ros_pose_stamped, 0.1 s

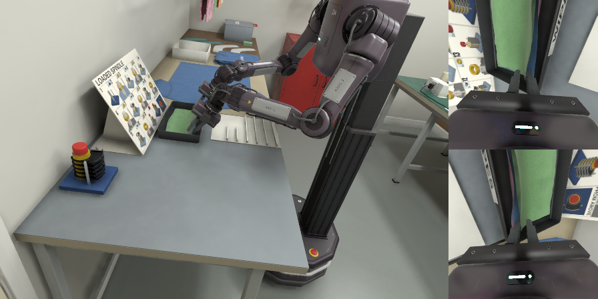R 589 -112 39, 54 0 -84, 84 0 54, 13. L 589 109 41, 54 0 -84, -84 0 -54, 13. Base. Camera 490 1092 606, -4 -84 -55, -99 -4 12
right_pose: {position: {x: 0.5887, y: -0.1122, z: 0.0394}, orientation: {x: 0.677, y: 0.681, z: 0.199, w: 0.198}}
right_gripper: {position: 0.0131}
left_pose: {position: {x: 0.5891, y: 0.1085, z: 0.0407}, orientation: {x: -0.678, y: 0.678, z: -0.202, w: 0.199}}
left_gripper: {position: 0.0134}
base: {forward: 0.0000, left: 0.0000, turn_left: 0.000}

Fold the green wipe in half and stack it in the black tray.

right_pose: {position: {x: 0.5816, y: -0.1121, z: 0.0526}, orientation: {x: 0.677, y: 0.680, z: 0.200, w: 0.198}}
left_pose: {position: {x: 0.5821, y: 0.1085, z: 0.0539}, orientation: {x: -0.678, y: 0.678, z: -0.202, w: 0.200}}
